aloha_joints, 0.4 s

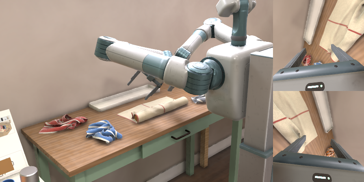R joints 102 22 -107 130 58 -100 52, 581 -112 1012, 63 -24 -74, 59 -47 65, 113. L joints 104 24 -109 131 57 -98 52, 581 126 1013, 63 23 -74, -60 -47 -65, 113. Torso joints 707. Base. Camera -717 1181 1622, 73 -59 -34, -64 -77 -4
[1.814, 0.418, -1.895, 2.291, 1.001, -1.711, 0.901, 0.89, 1.785, 0.382, -1.863, 2.266, 1.008, -1.748, 0.914, 0.88, 0.707, 0.000, 0.000, 0.000]

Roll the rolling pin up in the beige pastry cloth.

[1.818, 0.394, -2.046, 2.453, 0.634, -1.761, 0.900, 0.97, 1.799, 0.348, -2.015, 2.425, 0.660, -1.793, 0.912, 0.97, 0.708, 0.000, 0.000, 0.000]
